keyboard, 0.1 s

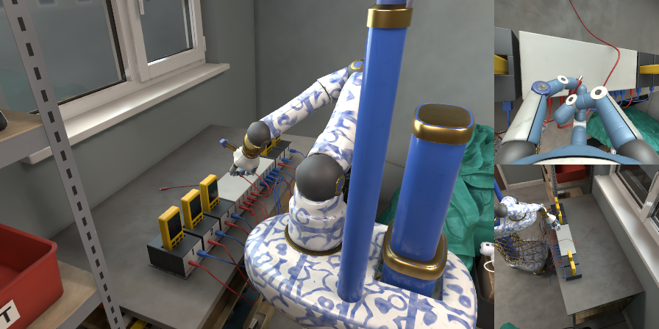R -50 595 1071, -29 79 54, 80 -11 59, 11, tips 0 -7 143, -18 -10 95, -5 12 146. Base. Camera 1501, -2 47 88, 100 4 0

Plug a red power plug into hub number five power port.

> a5 r8 s3 k1 q1 j2 x11
